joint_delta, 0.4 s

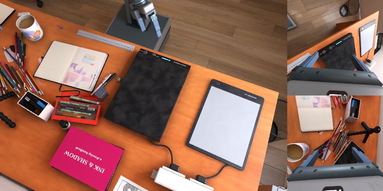R joints 41 7 78 21 -108 88, 720 -247 948, 19 25 -95, 97 9 22, 110. L joints -3 -3 131 -30 -109 -43, 415 322 893, 23 44 -87, 41 77 50, 110. Torso joints 783. Camera 969 563 1622, -34 -19 -92, -40 92 -4

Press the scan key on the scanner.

done
